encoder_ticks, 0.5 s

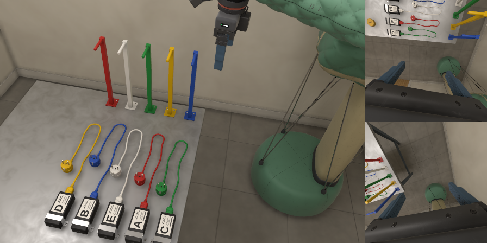R joints 111 19 -89 86 -71 98 -112, 782 62 1297, 0 0 -100, 0 -100 0, 110. L joints 31 112 -16 114 114 -96 14, 495 645 1281, 0 0 -100, -3 -100 0, 102. Torso joints 688. Camera 416 1348 1757, 17 -67 -73, -96 -29 5
3309,2270,1030,3030,1241,3167,779,110,2397,3324,1864,3345,3345,952,2213,102,688

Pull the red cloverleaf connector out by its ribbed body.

3310,2271,1031,3031,1241,3167,779,110,2414,3268,1756,3303,3254,1008,1951,90,688
